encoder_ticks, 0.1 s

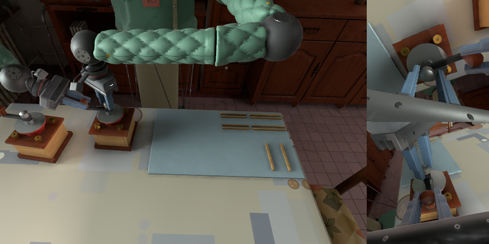R joints 13 105 -46 136 -6 26 67, 464 -346 179, 28 86 -43, 95 -32 -1, 24. L joints 90 1 -95 110 88 -85 -123, 488 -273 185, 0 0 -100, -79 -61 0, 32. Torso joints 651. Base. Camera 1078 -175 716, -63 19 -75, 26 97 3
2194,3238,1521,3596,1981,2345,2812,24,3078,2058,965,3303,3053,1081,648,32,651,0,0,2048

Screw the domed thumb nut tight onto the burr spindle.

2192,3238,1522,3596,1979,2345,2813,19,3072,2058,970,3304,3045,1073,962,32,652,0,0,2048
